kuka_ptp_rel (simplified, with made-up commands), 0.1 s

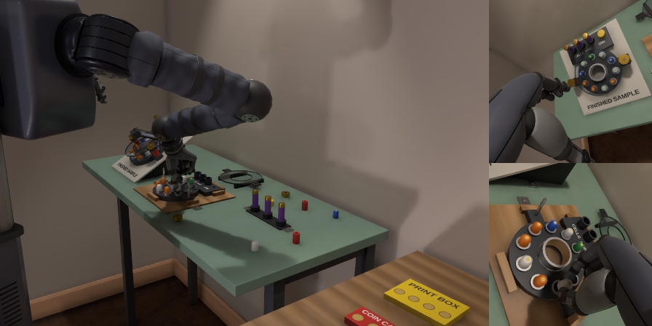R joints 66 34 -106 113 19 -65 87, 458 -60 59, 0 0 -100, 97 26 0, 4, tips 15 33 124, 16 58 125, 7 45 62, -11 43 56, -22 41 51. L joints 40 81 -39 129 63 -65 38, 461 315 273, 1 0 -100, -99 17 -1, 96, tips 15 12 123, 21 -106 124, 4 -106 125, -13 -107 122, -28 -104 102. Torso joints 781. Base. Camera -576 -920 526, 82 49 -29, 52 -86 1

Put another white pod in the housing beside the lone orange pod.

R: PTP_REL {A1 -0.36, A2 -0.22, A3 -0.04, A4 -0.48, A5 -0.32, A6 0.21, A7 0.07}
R: GRIP(0.0)
L: PTP_REL {A1 -0.03, A2 0.04, A3 -0.01, A4 -0.05, A5 0.03, A6 0.09, A7 -0.05}
